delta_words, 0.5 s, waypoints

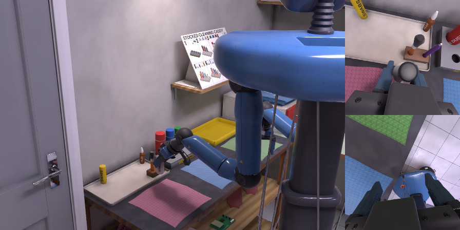R 447 846 1693, 0 100 0, 99 0 -11, 94. L -57 826 1537, -49 77 41, 65 0 76, 38. Base. Camera 938, 0 36 93, 100 0 0

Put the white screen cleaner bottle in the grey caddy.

R left 1 L right 119 down 1 away 159 cw 1 close 38 B500500500
